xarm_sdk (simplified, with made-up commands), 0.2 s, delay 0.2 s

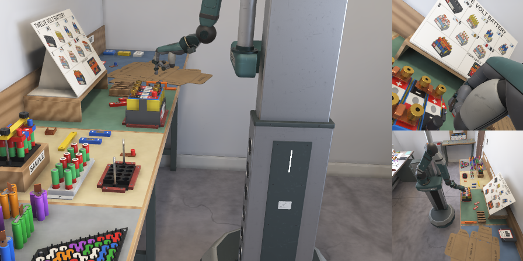R 151 470 990, 2 33 -94, 29 90 32, 0, tips 26 49 83, 16 54 126, 6 44 77. Base. Camera -1536 362 1431, 93 -2 -37, -1 -100 4
arm.set_servo_cartesian([150.7, 470.1, 990.3, 161.3, -4.7, 163.7])
arm.set_gripper_position(0)
arm.move_thumb(25.8, 49.3, 82.6)
arm.move_index(16.3, 54.0, 126.1)
arm.move_middle(6.1, 44.4, 76.7)
base.move(0.0, 0.0, 0.0)

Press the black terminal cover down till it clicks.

arm.set_servo_cartesian([150.1, 465.7, 982.1, 161.3, -4.7, 163.6])
arm.move_thumb(21.8, 44.4, 80.8)
arm.move_index(17.6, 48.9, 124.8)
arm.move_middle(6.2, 43.9, 74.8)
